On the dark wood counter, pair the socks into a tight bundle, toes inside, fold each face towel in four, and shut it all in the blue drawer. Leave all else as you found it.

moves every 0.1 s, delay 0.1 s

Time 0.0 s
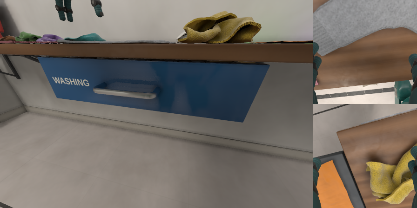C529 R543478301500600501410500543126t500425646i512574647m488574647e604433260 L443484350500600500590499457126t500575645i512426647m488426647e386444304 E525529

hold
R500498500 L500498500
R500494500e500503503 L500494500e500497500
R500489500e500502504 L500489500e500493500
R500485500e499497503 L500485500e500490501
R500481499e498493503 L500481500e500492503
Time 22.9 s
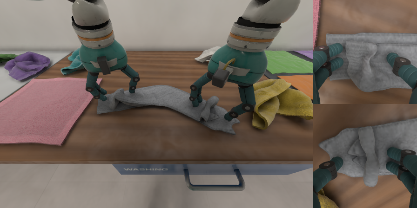C545 R532549297500600500425500566064t500459646i512540647m488540647e601478272 L466549311495598520596500526064t500541646i512460647m488460647e399483276 E500545

R502500498 L497501499
R502501498 L497500499
R502501498 L497500499
R502500498 L497501499
R502500498 L497501499
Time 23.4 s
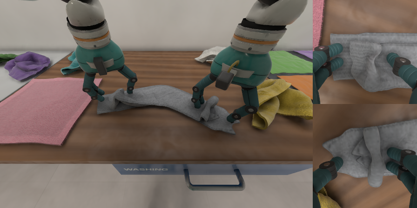C545 R533549296500600500425500566064t500459646i512540647m488540647e602478271 L465549310495598520596500526064t500541646i512460647m488460647e398483275 E500545

R502500498 L497500500
R503501498 L498500500
L498500499
R502500498 L497501499
hold
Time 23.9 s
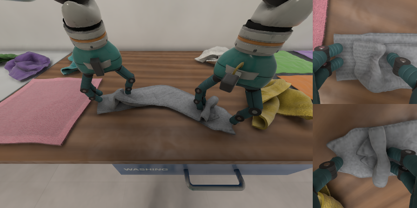C545 R534549295500600500425500566064t500459646i512540647m488540647e604477270 L463549310494598520596500527064t500541646i512460647m488460647e396483274 E500545

hold
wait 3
L501499500
hold
hold
hold
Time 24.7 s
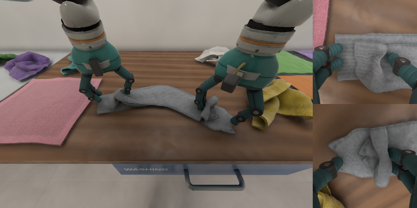C545 R534549295500600500425500566064t500459646i512540647m488540647e604477270 L463549310494598520596500527064t500541646i512460647m488460647e396483274 E500545

R500498500 L500498500
R500496500 L499495500
R500492500 L498491500
R500489500 L498487499
R500487500 L497484500
R501485500 L497482500
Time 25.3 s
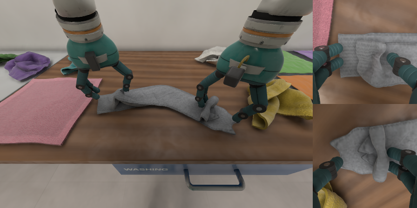C545 R541549297500600500424500566064t500459646i512540647m488540647e611478272 L469548311494598520596500526064t500541646i512460647m488460647e402483276 E500545

R501485500 L497482500
R500487500 L497484500
R500490500 L498487500
R500492500 L498490500
R500494500 L499493500
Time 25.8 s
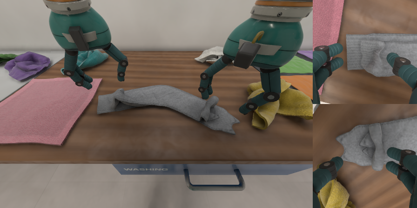C545 R534539295500600500425500566064t500459646i512540647m488540647e605472271 L461537310495598520596500527064t500541646i512460647m488460647e393476275 E500545

R499496500 L499495500
R500498500
R500499500
L500500500
hold
Lt500496500i500504500m500504500
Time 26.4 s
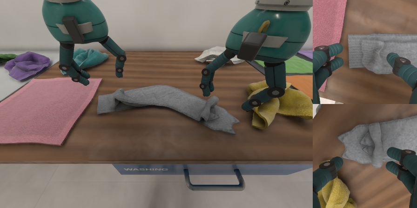C545 R534537295500600500425500566064t500459646i512540647m488540647e605471271 L460534309494598520596500527064t500541646i512460647m488460647e393474275 E500545

L502501500499500499500t500488500i500512500m500512500
L505503500498500499500t500488500i500512500m500512500
L507505500496500499500t500499500i500501500m500501500
L509507501494501499500t500490498i500508499m500508499
L510509501492501498500t500496500i500504500m500504500
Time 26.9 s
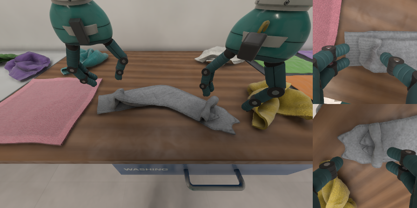C545 R534537295500600500425500566064t500459646i512540647m488540647e605471271 L463536309496599515596500526046t500532646i512469647m488468647e394475275 E500545

L510511501491501497500t500490498i500509498m500508499
L509513501491501497500t500481494i500516496m500515496
L507513501493501498500t500501500i500499500m500500501
L504512500496501499500t500506502i500496501m500497501
L503511500
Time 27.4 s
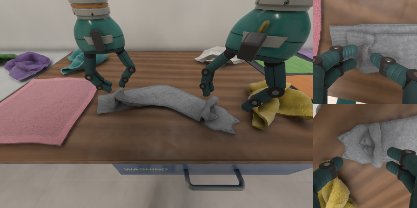C545 R541539297500600500424500566064t500459646i512540647m488540647e612474273 L474545311500600500597500524028t500522644i512477646m488477646e407483279 E500545

L502510501
L501509501
L500507500
L500505500
hold
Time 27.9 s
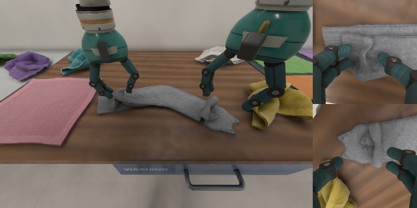C545 R534537295500600500425500566064t500459646i512540647m488540647e605471271 L468547310500600500597500524036t500527646i512474646m488474646e401482277 E500545

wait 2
L500500500
L500501500
L500502500
L500503500
L500503500
L500503500
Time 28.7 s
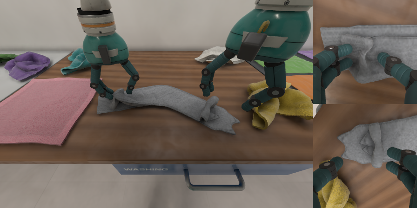C545 R534537295500600500425500566064t500459646i512540647m488540647e605471271 L468548310500600500597500524036t500527646i512474646m488474646e401483277 E500545

L501502500
L500502500
L500502500
L500503500
L500503500
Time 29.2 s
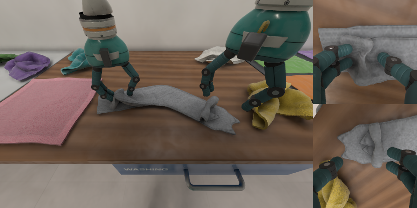C545 R534537295500600500425500566064t500459646i512540647m488540647e605471271 L468549310500600500597500524036t500527646i512474646m488474646e401483277 E500545

L500503500
hold
hold
hold
L499501500t500508500i500491500m500491500
L498502500t500517500i500483500m500483500
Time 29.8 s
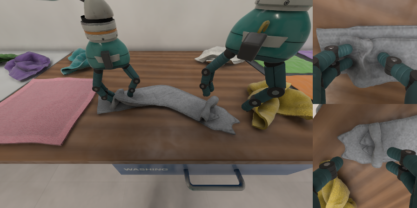C545 R534537295500600500425500566064t500459646i512540647m488540647e605471271 L468550310500600500597500524038t500529646i512473646m488473646e402484277 E500545

L497502499t500518500i500482500m500482500
L497502499
L498503499m500494500
L498503499t500502500
L498503500
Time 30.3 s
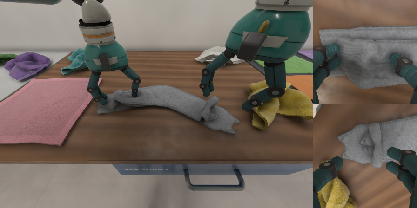C545 R534537295500600500425500566064t500459646i512540647m488540647e605471271 L467552310500600500597500524073t500546646i512456646m488456647e401484276 E500545

L498503500
L497502499
L496502499
Lm500499500
L497502499
